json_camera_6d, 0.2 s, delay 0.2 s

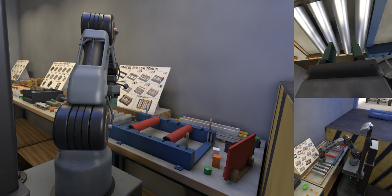R -197 33 911, -5 99 16, 80 14 -59, 44. Base. Camera 299, 6 -98 -17
{"arm": {"position": [-0.197, 0.033, 0.911], "rotation": [0.601, -0.098, 0.793, 0.797, 0.141, -0.587], "gripper": 0.044}, "base": [0.000, 0.000, 0.000]}

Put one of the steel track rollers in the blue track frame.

{"arm": {"position": [-0.274, 0.036, 0.968], "rotation": [0.600, -0.098, 0.794, 0.797, 0.148, -0.585], "gripper": 0.044}, "base": [0.000, 0.000, 0.000]}
